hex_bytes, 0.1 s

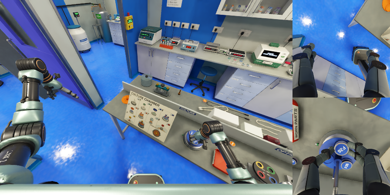R 356 733 231, 0 100 0, -99 0 16, 31, tips 0 -25 145, 12 23 147, -12 23 147. L -533 473 430, -3 100 9, 100 3 0, 126, tips 0 75 145, 12 -74 147, -12 -74 147. Base. Head 0 48. Camera 808, 0 75 67, 100 0 0

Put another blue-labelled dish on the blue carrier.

802803821800800800DF7800800800800800800800800800800800800800800800000800800800800800800800800800800800800800800
